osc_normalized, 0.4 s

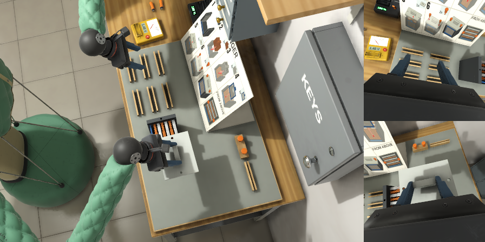R 769 -311 187, 65 9 -75, 14 -99 0, 55. L 673 64 191, 63 8 -78, 12 -99 0, 69. Camera 796 -669 1499, 1 34 -94, 99 -11 -3

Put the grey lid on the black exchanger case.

[-0.166, 0.300, -0.086, 0.010, 0.004, -0.025, 0.14, 0.000, 0.001, 0.000, 0.000, 0.000, 0.000, -0.26]
